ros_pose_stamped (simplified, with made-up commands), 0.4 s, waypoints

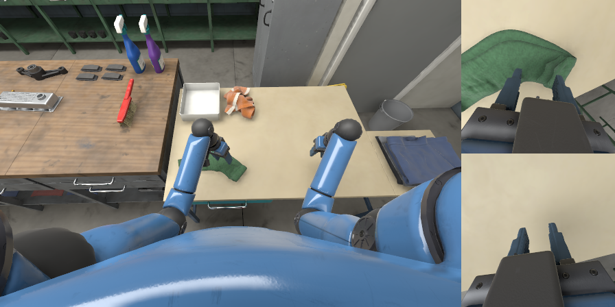R 454 -405 901, 17 -3 -99, -19 -98 0, 35. L 467 3 874, -4 -29 -96, -50 -82 27, 53. Base. Camera 95 -4 1596, 48 -3 -88, -6 -100 0
right_pose: {position: {x: 0.4542, y: -0.4054, z: 0.9013}, orientation: {x: 0.991, y: -0.097, z: 0.086, w: 0.007}}
right_gripper: {position: 0.0351}
left_pose: {position: {x: 0.4668, y: 0.0035, z: 0.8742}, orientation: {x: 0.955, y: -0.258, z: 0.019, w: 0.148}}
left_gripper: {position: 0.0526}
base: {forward: 0.0000, left: 0.0000, turn_left: 0.000}

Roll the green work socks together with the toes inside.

right_pose: {position: {x: 0.4545, y: -0.4056, z: 0.9016}, orientation: {x: 0.991, y: -0.103, z: 0.086, w: 0.007}}
right_gripper: {position: 0.0359}
left_pose: {position: {x: 0.4607, y: -0.0102, z: 0.8721}, orientation: {x: 0.963, y: -0.267, z: 0.027, w: 0.029}}
left_gripper: {position: 0.0606}
base: {forward: -0.0001, left: -0.0001, turn_left: 0.000}
